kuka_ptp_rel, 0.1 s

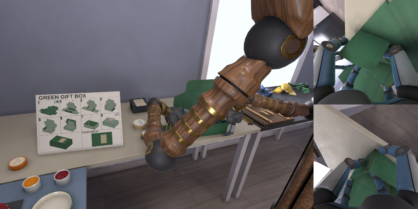R joints 58 37 -119 128 2 -105 -5, 498 -88 54, 47 -14 -87, 29 96 0, 17, tips 0 -13 180, 65 0 179, -2 24 174, -108 17 180. L joints 77 35 -94 96 88 -79 -79, 562 130 50, -5 -82 -57, 4 57 -82, 51, tips 0 41 179, 82 0 183, 0 -30 179, -100 -1 181. Torso joints 396. Base. Camera -239 662 632, 84 -32 -44, -34 -94 4

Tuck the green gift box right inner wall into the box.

R: GRIP(0.0)
R: SET_thumb({thumb_x 0.0, thumb_y 6.6, thumb_z -4.9})
R: SET_ring({ring_x -0.3, ring_y -2.2, ring_z -0.5})
L: GRIP(62.1)
